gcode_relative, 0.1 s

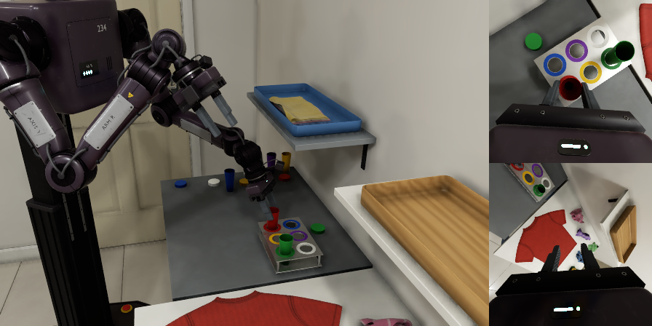R 540 -75 487, 59 2 -81, 81 3 59, 40. L 569 207 105, 42 -1 -91, -4 -100 0, 41. Base. Camera 917 -860 797, -35 84 -42, 92 38 -1

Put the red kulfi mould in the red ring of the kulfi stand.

T2 G91 G1 X0.0 Y0.2 Z-4.4 A0.0 B0.0 C0.0 S39.0
